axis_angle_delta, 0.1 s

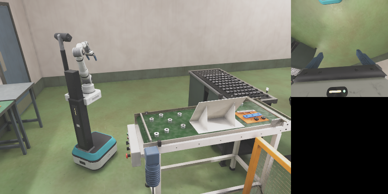R 310 100 377, 41 0 -91, 0 100 0, 110. Base. Camera -1594 -1651 932, 81 42 -41, 45 -89 -3

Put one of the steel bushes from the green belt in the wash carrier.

position: 0.3 -0.2 -0.1; rotation: 0.65 0.72 0.25 0.2
base: 5.0 0.1 -4.9
